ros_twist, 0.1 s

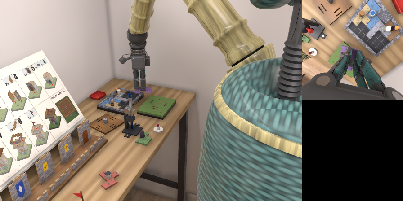R 672 -560 950, -1 1 -100, 43 -90 -1, 15. Base. Camera 43 556 1574, 40 -78 -49, -90 -44 -3

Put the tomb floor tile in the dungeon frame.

twist: {linear: {x: 0.196, y: -0.174, z: -0.116}, angular: {x: -0.05, y: 0.03, z: -0.82}}
gripper: {position: 0.009}
cmd_vel: {linear: {x: 0.000, y: 0.000}, angular: {z: 0.00}}
